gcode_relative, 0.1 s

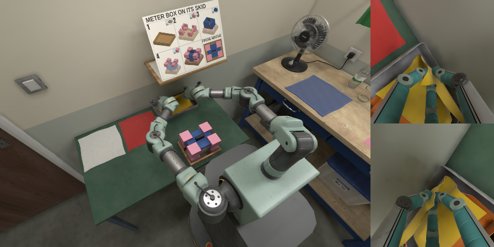R 793 -103 89, 77 0 -64, -64 0 -77, 0, tips 0 -9 148, 4 5 148, -7 5 149. L 795 92 90, 77 0 -64, 64 0 77, 1, tips 0 8 149, 5 -7 148, -6 -6 149. Base. Camera -21 359 993, 51 -29 -81, -50 -87 0

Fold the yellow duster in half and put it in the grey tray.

T1 G91 G1 X-5.7 Y-0.2 Z-4.1 A-0.2 B1.2 C0.0 S0.6
T2 G91 G1 X-6.7 Y-0.5 Z-4.3 A0.1 B1.2 C-0.1 S0.0
